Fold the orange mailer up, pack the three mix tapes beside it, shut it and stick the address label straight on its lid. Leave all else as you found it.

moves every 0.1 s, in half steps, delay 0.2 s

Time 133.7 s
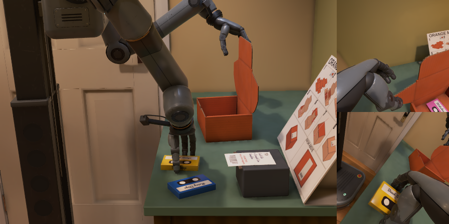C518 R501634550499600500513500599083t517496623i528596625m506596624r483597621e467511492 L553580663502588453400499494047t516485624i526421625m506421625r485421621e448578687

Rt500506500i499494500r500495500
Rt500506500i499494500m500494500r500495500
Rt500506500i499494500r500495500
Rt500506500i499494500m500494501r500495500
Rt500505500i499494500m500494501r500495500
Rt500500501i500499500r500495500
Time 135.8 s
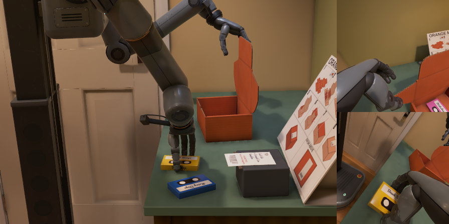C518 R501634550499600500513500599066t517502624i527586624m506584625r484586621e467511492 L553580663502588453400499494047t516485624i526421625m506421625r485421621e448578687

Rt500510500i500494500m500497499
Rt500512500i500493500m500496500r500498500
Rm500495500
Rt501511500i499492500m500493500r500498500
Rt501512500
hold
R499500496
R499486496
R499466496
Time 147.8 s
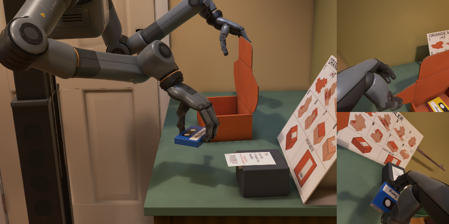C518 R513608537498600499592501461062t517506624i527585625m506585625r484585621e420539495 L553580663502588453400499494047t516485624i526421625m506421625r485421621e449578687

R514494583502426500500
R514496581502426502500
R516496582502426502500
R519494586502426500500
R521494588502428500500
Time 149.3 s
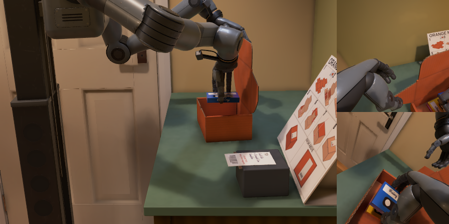C518 R537609617499600499497501600062t517506624i527585625m506585624r484585621e494539520 L553580663502588453400499494047t516485624i526421625m506421625r485421621e448578687

R507546497
R508530498
R504516501
hold
hold
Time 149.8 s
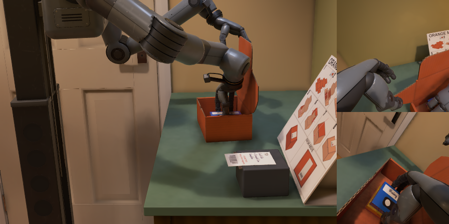C518 R539625619499600500493500600062t518506624i527585625m506585624r484585621e495546529 L553580663502588453400499494047t516485624i526421625m506421625r485421621e448578687

hold
Rt500510500i500494500m500497500
Rt500503500i500498500m500499500r500499500
Rt500499500i500501500m500501500r500501500
Rt500499500r500502500
Rt500499500i500502500m500502500r500503500
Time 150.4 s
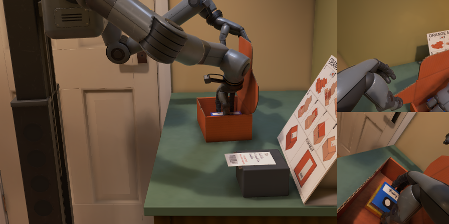C518 R540625619499600500493500600062t518506624i527585625m506585624r484584621e495546529 L553580663502588453400499494047t516485624i526421625m506421625r485421621e448578687

Rt500498500i500503500m500503500r500503500
Rt500495500i501506500m500506500r499506500
Rt500497500
hold
Rt499500500
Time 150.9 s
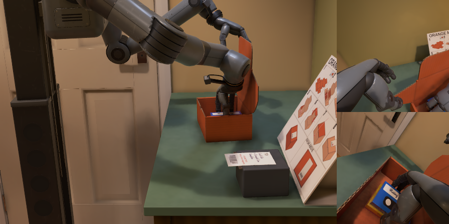C518 R540626619499600500493500600070t518502624i527589625m506589624r484589621e494547529 L553580663502588453400499494047t516485624i526421625m506421625r485421621e448578687

R500498500
R500488500
R500476500
R500472500
R500474500
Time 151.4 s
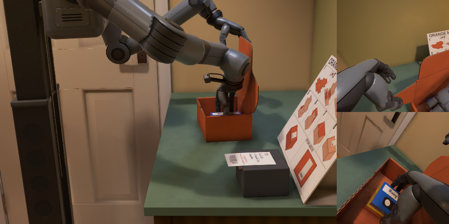C518 R540624619499600500493500600075t517501624i528592625m506592624r483592621e495546528 L553580663502588453400499494047t516485624i526421625m506421625r485421621e448578687

R498482500
hold
R500500500
hold
R500496500t500502500i500497500m500497500r500497500
R496482499t500508500i499491500m500491500r501492500
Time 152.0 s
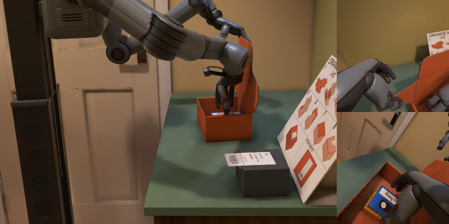C518 R539620619499600500493500600075t517501624i528592625m506592624r483592621e495544527 L553580663502588453400499494047t516485624i526421625m506421625r485421621e448578687

R493464497500502500500t500512500i499488500m500488500r501488500
R489438486501510504500t500511500i499490500m500494500r501490500
R484420471502520510500t500504500m500495500r500495500
R485430444506540519500t500503500m500497500r500498500
R490450418507558527500t500499500m500500501r500499500e447460419
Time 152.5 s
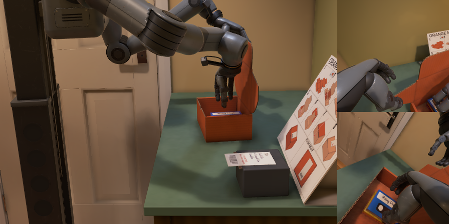C518 R538612618498600500496500600054t517511624i527581625m506582624r484581621e494541522 L553580663502588453400499494047t516485624i526421625m506421625r485421621e448578687

R492460406508566529500t500507500i500495500m500499500
R495460409510568529500t500501500i500499500
R502460414511570526500t500505500i500497500m500497500
R510458427510570522500t500499500i500502500m500499500
R523456439511572516500
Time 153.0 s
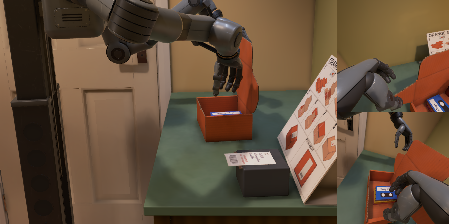C518 R535596597479597514547498588046t517516624i526576625m506579625r485579621e479530502 L553580663502588453400499494047t516485624i526421625m506421625r485421621e449578687

R533454449512572510500
R538452456514574508500
R544454463511570506500
R562468476509556504500
R579484489507542503500
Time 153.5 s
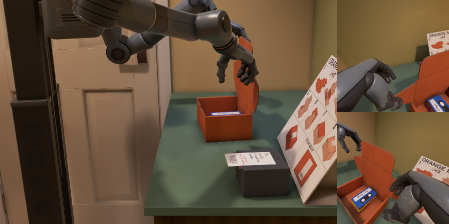C518 R543582580487591540595500532047t517515624i526578625m506578625r485579621e464520492 L553580663502588453400499494047t516485624i526421625m506421625r485421621e449578687

R569500501504522501500
R550508507
R525504505
hold
R498500500
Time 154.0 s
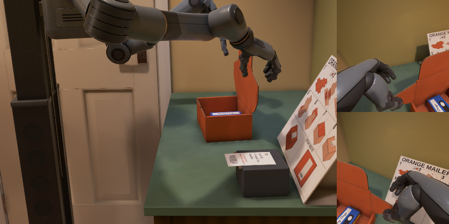C518 R559580579496589546600501507047t517515624i526578625m506578625r485579621e467528495 L554580663502588453400499494047t516485624i526421625m506421625r485421621e448578687

hold
hold
hold
R500502500e500492500 L500502500e496490501
Re500488502 Le492482500
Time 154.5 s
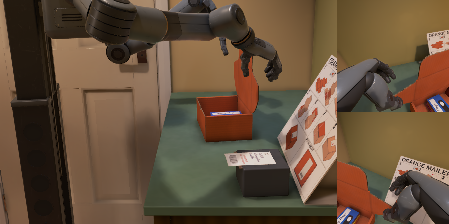C518 R560580579496589546600500507047t517515624i526578625m506578625r485579621e468529496 L553580663502588453400499494047t516485624i526421625m506421625r485421621e448578687

Re499488504 Le489476498
Re497488505 Le487472496
Re497486507 Le487468494
Re497484507 Le487466494
Re498484509 Le487464496
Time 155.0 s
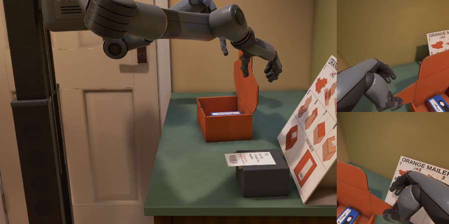C518 R559580579496589546600500507047t517515624i526578625m506578625r485579621e468526496 L553580663502588453400499494047t516485624i526421625m506421625r485421621e446573687

Re498484509 Le487464496
Re498484509 Le489464494
Re498484509 L500500500e491466496
R500498500e497486507 Le493470497
Re497490507 Le493478497
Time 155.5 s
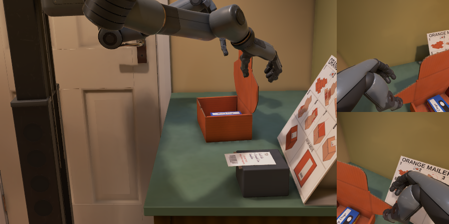C518 R559580579496589546600500508047t517515624i526578625m506578625r485579621e468521499 L553580663502588453400499494047t516485624i526421625m506421625r485421621e443564686

Re499492504 Le495482497
L500498500
R500498500
hold
hold
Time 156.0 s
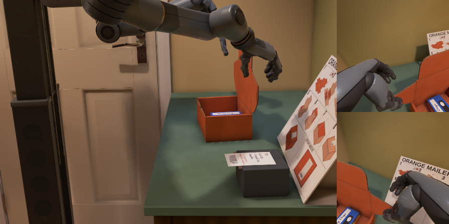C518 R559580579496589546600500508047t517515624i526578625m506578625r485579621e467519500 L553580663502588453400499494047t516485624i526421625m506421625r485421621e441558685

hold
Le500496510
L500498502e498488543
Le498478574
Le500470586
L500500502500500500500e502462585
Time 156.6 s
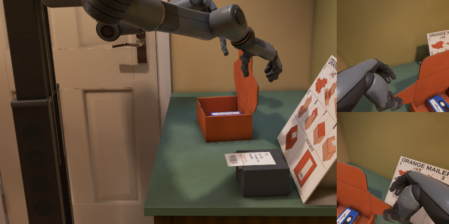C518 R560580579496589546600500507047t517515624i526578625m506578625r485579621e467518500 L553580663502588453400499494047t516485624i526421625m506421625r485421621e441557689

L500500502e506456580
Le509452576
Le514448571
Le517444566
L501498504e520440559
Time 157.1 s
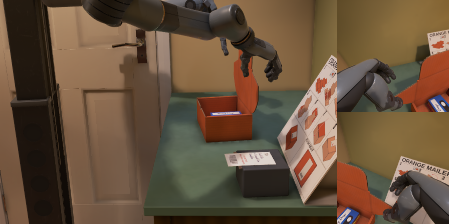C518 R559580579496589546600500507047t517515624i526578625m506578625r485579621e467518500 L553580663502588453400499494047t516485624i526421625m506421625r485421621e443546711

L501498504500498500500e520440551
Le523438546
Le519452533
hold
L500500500
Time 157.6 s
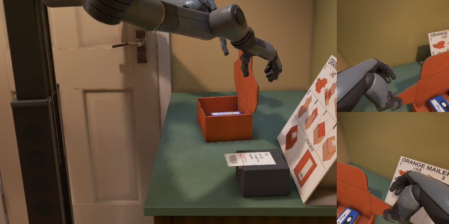C518 R559580579496589546600500507047t517515624i526578625m506578625r485579621e467518500 L553580663502588453400499494047t516485624i526421625m506421625r485421621e449530727

hold
hold
R501514504t500501500i500499500m500499500r500499500 L497514496t500498500i500501500m500501500r500502500
R500532508t500505500i500495500m500495500r500495500 L498530490500498498500t500494500i500505500m500505500r500505500
R500542512 L498542488r500505500
R500544512t500505500i500495500m500495500r500495500 L498544488500496500500t500494499i500505500m500505500r500506500
